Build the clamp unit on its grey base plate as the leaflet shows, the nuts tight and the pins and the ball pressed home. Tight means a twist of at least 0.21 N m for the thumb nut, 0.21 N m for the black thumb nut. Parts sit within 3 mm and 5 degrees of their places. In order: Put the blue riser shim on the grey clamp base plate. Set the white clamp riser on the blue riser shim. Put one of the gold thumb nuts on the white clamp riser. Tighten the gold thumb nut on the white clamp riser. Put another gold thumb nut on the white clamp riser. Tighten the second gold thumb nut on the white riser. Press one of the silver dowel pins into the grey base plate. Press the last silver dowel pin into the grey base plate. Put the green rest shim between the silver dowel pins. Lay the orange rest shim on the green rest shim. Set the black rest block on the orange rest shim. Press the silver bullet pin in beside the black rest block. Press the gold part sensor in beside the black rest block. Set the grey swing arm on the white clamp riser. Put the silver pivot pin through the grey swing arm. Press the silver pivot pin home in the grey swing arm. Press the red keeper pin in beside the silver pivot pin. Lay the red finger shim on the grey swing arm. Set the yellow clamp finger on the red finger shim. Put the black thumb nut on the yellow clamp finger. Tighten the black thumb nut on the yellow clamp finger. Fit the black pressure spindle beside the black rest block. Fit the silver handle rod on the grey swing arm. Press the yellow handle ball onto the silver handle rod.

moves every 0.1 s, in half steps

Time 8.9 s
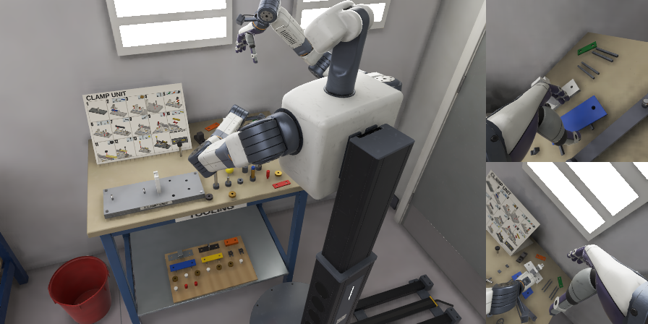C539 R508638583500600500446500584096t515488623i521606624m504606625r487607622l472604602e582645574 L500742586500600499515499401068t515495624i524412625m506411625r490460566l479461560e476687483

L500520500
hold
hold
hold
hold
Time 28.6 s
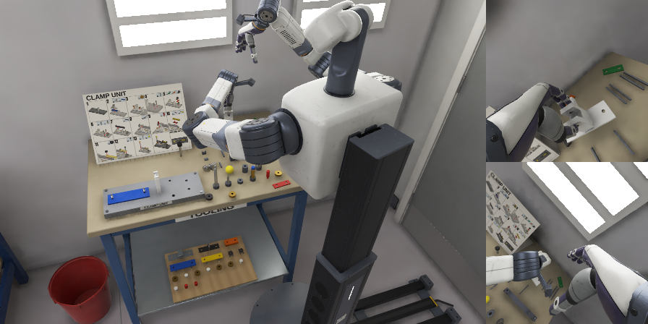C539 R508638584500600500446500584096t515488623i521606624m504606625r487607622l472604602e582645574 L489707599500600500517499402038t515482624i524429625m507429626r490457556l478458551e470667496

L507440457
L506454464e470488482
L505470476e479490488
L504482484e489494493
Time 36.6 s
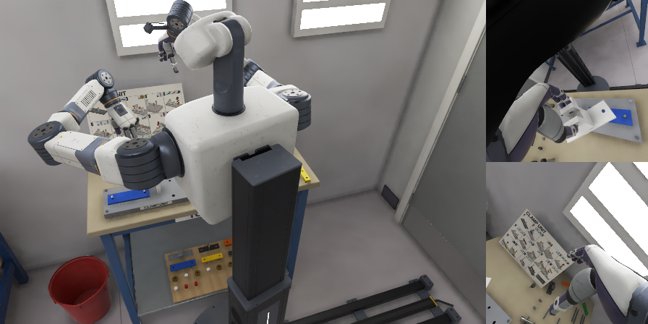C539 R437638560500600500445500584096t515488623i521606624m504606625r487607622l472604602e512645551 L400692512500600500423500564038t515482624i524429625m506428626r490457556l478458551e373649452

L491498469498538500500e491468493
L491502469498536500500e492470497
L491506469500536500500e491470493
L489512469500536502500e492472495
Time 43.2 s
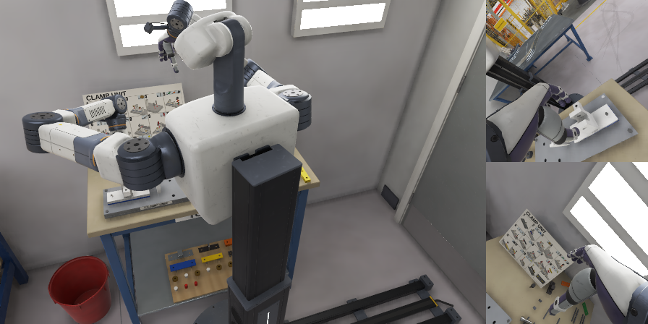C539 R437638560500600500445500584096t515488623i521606624m504606625r487607622l472604602e512645551 L396710499500600500470500595055t515488624i524419625m506419626r490460566l478461559e371639451

hold
hold
hold
B499497501
B497490505
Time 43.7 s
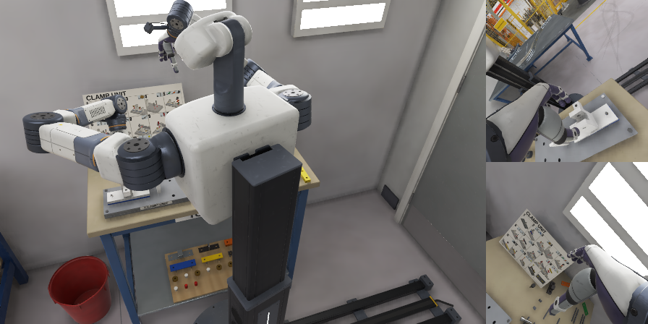C539 R437638560500600500445500584096t515488623i521606624m504606625r487607622l472604602e512645551 L396711499501600500470500595055t515488624i524419625m506419626r490460566l478461559e372639451

B495479511
B491467518
B487457523
B485449526
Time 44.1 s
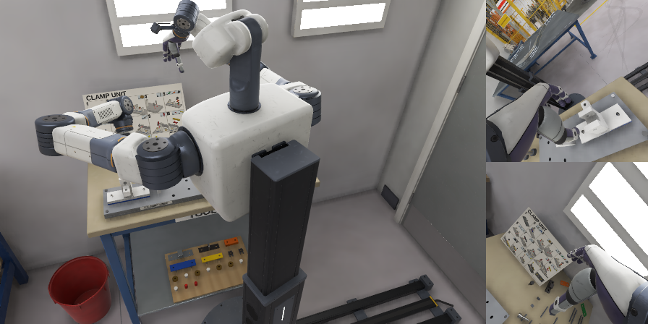C539 R443638561500600500441500581096t515488623i521606624m504606625r487607622l472604602e519645555 L405711498501600500465500594055t515488624i524419625m506419626r490460566l478461559e384639448

B482444529
B479441531
L498500500 B478439533
B477441532
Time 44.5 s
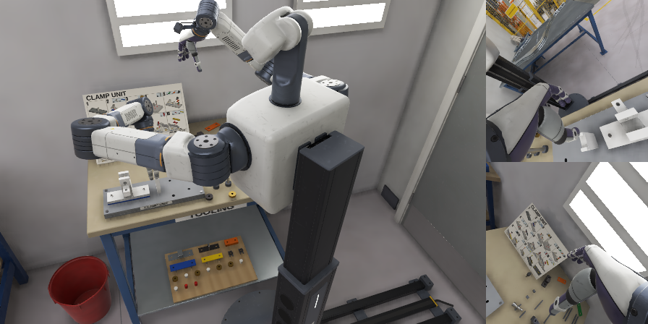C539 R458638562500600500434500575096t515488623i521606624m504606625r487607622l472604602e533645564 L426711496501600500456500590055t515488624i524419625m506419626r490460566l478461559e409639445

B476445530
B477450528
B478456525
B481464521
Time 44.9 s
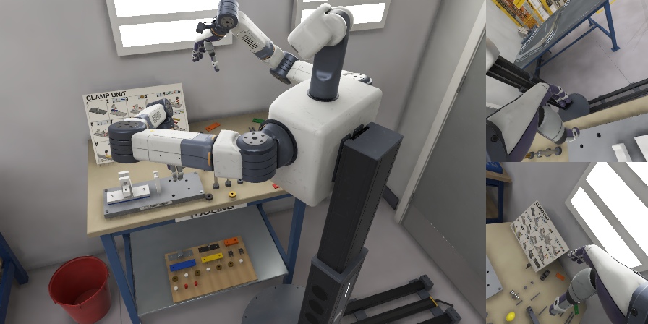C539 R472638562500600500428500569096t515488623i521606624m504606625r487607622l472604602e546645570 L445710493500600500449500586055t515488624i524419625m506419626r490460566l478461559e432639441

B487474515
B492485509
hold
hold
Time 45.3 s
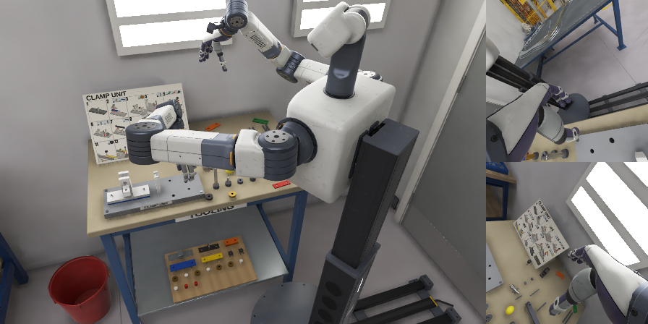C539 R477638562500600500425500567096t515488623i521606624m504606625r487607622l472604602e550645572 L453710492500600500446500584055t515488624i524419625m506419626r490460566l478461559e441639439

hold
hold
hold
B500500500
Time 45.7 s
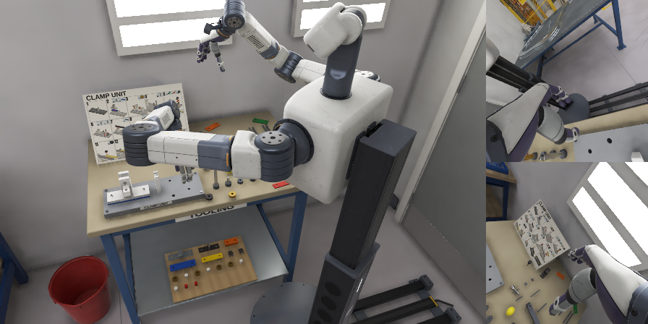C539 R475638562500600500426500567096t515488623i521606624m504606625r487607622l472604602e550645572 L451711492501600500446500584055t515488624i524419625m506419626r490460566l478461559e440639439

Lt500501500i500498500m500501499
Lt500506501i498492502m499514493
Lt500515501i495483501m499530478
Lt500520499i494482499m500533460
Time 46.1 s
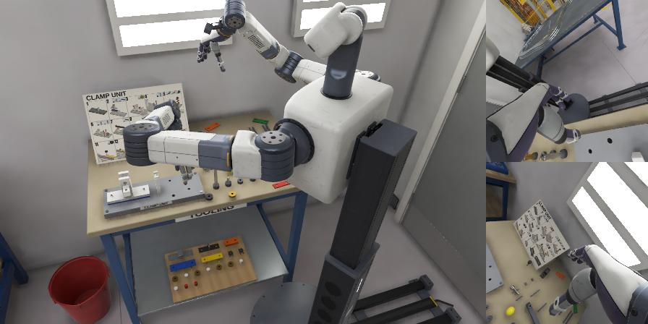C539 R475638562500600500426500567096t515488623i521606624m504606625r487607622l472604602e550645572 L451711492501600500446500584058t515495626i522409627m505435617r490460566l478461559e440639439

Lt500517498i494486497m501521459
hold
hold
Lm500501497
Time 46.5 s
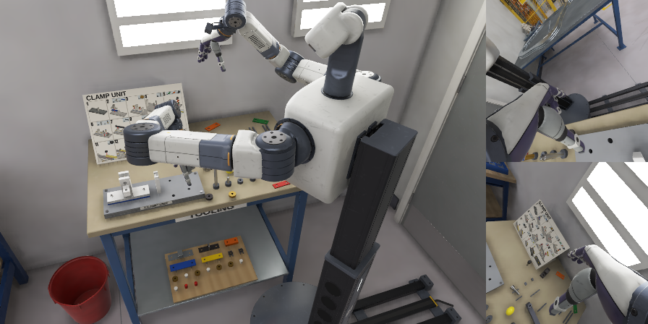C539 R476638562500600500426500567096t515488623i521606624m504606625r487607622l472604602e550645572 L452711492501600500446500584071t515512623i516395624m506456576r490460566l478461559e440639439

Lt499497501i499501500
L500492500t499485501i499512501m500500499
L502480500500498500500t500485501i499512501
L511480507500490500500t501488500i500511500
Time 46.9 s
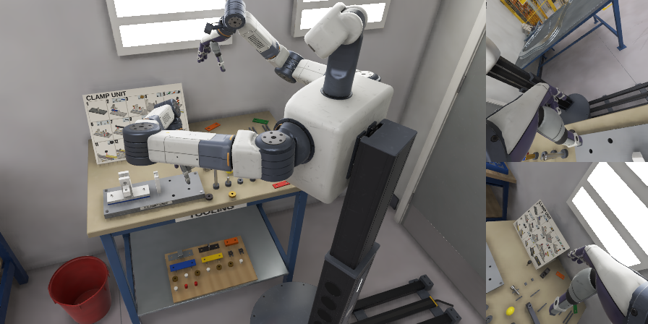C539 R475638562500600500426500567096t515488623i521606624m504606625r487607622l472604602e550645572 L451709492501600500446500584053t514499625i515406626m506457575r490460566l478461559e440638439

L525492513500478500500t500490500i500511500
L536504518500468500500t500487500i500512500
L542510521500462500500t500488500i500511500
L544512523500460500500t500496500i500503500
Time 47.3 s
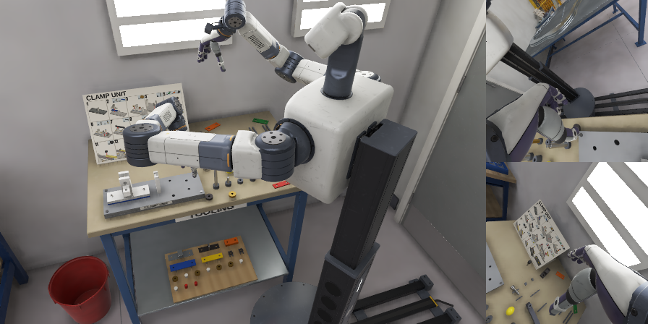C539 R475638562500600500426500567096t515488623i521606624m504606625r487607622l472604602e550645572 L458709495500600500430500571032t515485625i515420625m506456575r490460566l478461559e440640439

L542512523500460500500t501482497i502518497m500500497r500499498l501499499e500508498
L542510523500462500500t500498500i500504500m499500500r500500501l501500501e500504498
L544512523500462498500t500495499i500507499m499500500r500500501l501500500
L544512521500462498500t500507501i499494501m500500501l500500501
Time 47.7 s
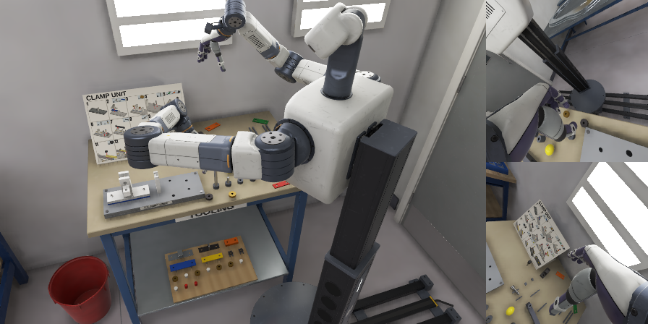C539 R475638562500600500426500567096t515488623i521606624m504606625r487607622l472604602e550645572 L467711500500600499413500550020t515478624i516429625m506457574r490460566l479461559e440642439

L542514521500460500500
L542512521502462500500
L542512523502462500500
L542512521500462500500e499506490
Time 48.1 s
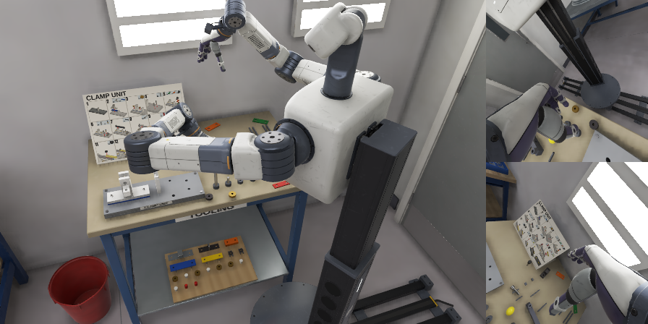C539 R475638562500600500426500567096t515488623i521606624m504606625r487607622l472604602e550645572 L474713504500600500404500527026t515482624i515425625m506456574r490460566l479461560e441645438

L542512523500460500500e499502492
L544512523502460498500e499504492
L544512521502462498500
L542512521500462500500
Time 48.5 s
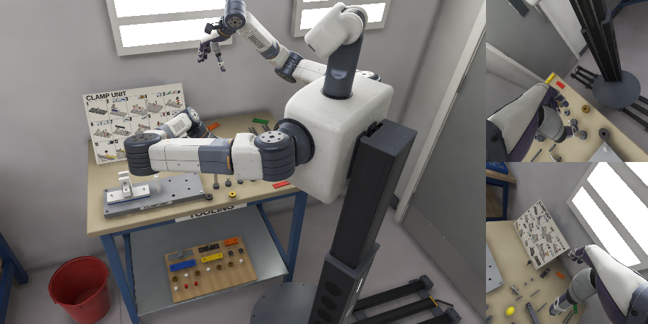C539 R475638562500600500426500567096t515488623i521606624m504606625r487607622l472604602e550645572 L484716509501600500400500496026t515482624i515425625m506456574r490460566l479461560e441646437

L542512521500462500500
L544512521500462500500
L544514521502462500500
L542512523502462500500e501492510
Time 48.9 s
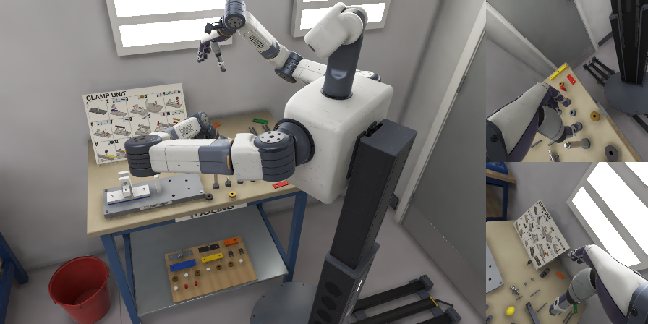C539 R475638562500600500426500567096t515488623i521606624m504606625r487607622l472604602e550645572 L493719514500600499405500470026t515482624i515425625m506456574r490460566l479461560e441647437

L542512523500460500500e502490516
L542512523500460500500e502486518
L544512523502460500500e503486523
L544512523502462500500
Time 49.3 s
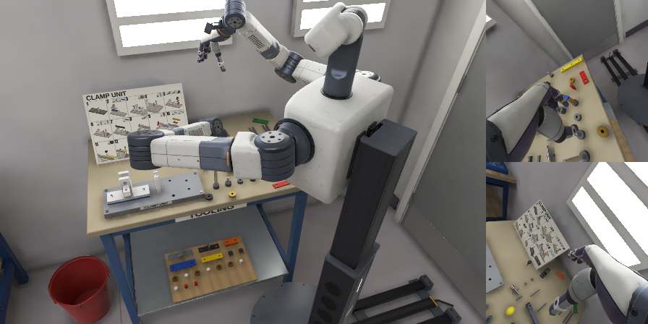C539 R475638562500600500426500567096t515488623i521606624m504606625r487607622l472604602e550645572 L502721518500600500417500444026t515482624i515425625m506456574r490460566l479461560e441644442

L542512521500462500500
L542512521500460500500
L544512521500460500500
L544512521500460500500
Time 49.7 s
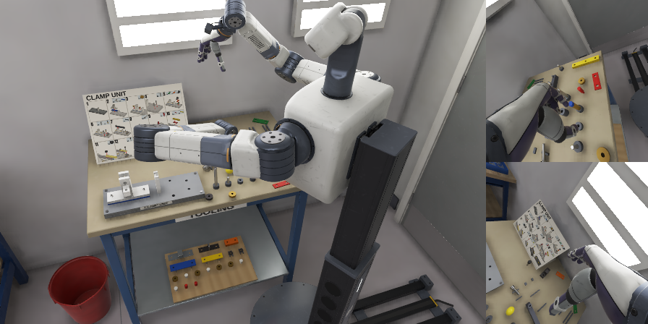C539 R475638562500600500426500567096t515488623i521606624m504606625r487607622l472604602e550645572 L511724523500600499435499424026t515482624i515425625m506456574r490460566l479461560e444645448

L542510523500462500500
L542512523500462500500
L542512523502460500500
L542512523502460500500
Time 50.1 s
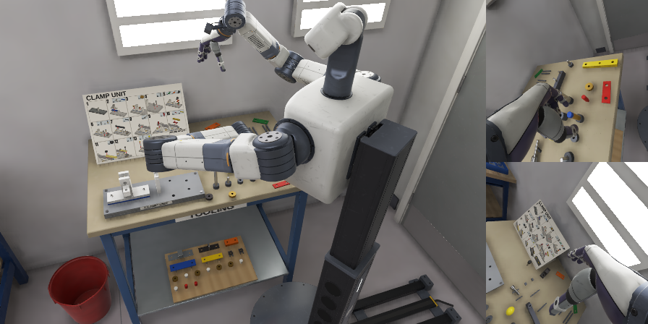C539 R475638562500600500426500567096t515488623i521606624m504606625r487607622l472604602e550645572 L518726527500600499455499411026t515482624i515425625m506456574r490460566l479461560e448658452

L542512523502460500500
L544512523500460500500e544556535
L544512523500460502500e548550540
L544512523500460502500e554548540
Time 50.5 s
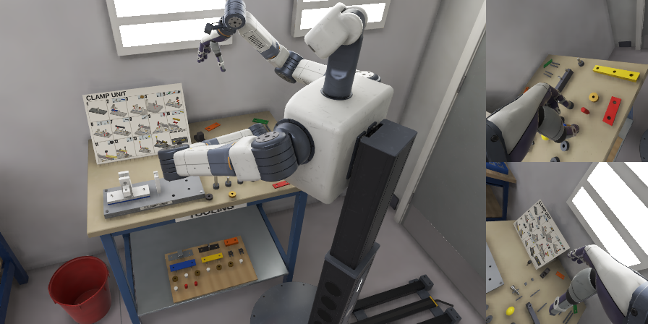C539 R475638562500600500426500567096t515488623i521606624m504606625r487607622l472604602e550645572 L528729532500600499485499401026t515482624i515425625m506456574r490460566l479461560e457670459

L542514521500462500500e556546537
L542516521500462500500
L542518521500462502500
L542524521502464502500
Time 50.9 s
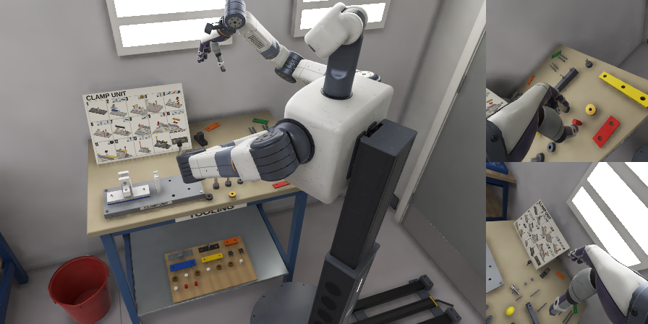C539 R475638562500600500426500567096t515488623i521606624m504606625r487607622l472604602e550645572 L536732536500600499512499401026t515482624i515425625m506456574r490460566l479461560e469680466

L538534520502468500500
L526542515500476500500e561552499
L517548508500484500500e552556482
L508542503e537546476
